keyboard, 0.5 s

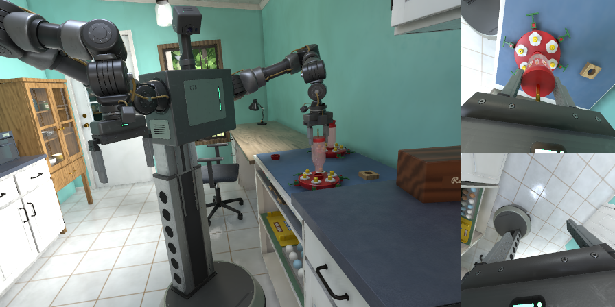R -258 171 596, 0 100 0, -63 0 -77, 110. L 348 270 1105, 0 100 0, 97 0 23, 58. Base. Camera 481, -2 25 97, 100 10 0

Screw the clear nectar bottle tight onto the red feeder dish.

L> a1 f6 x10
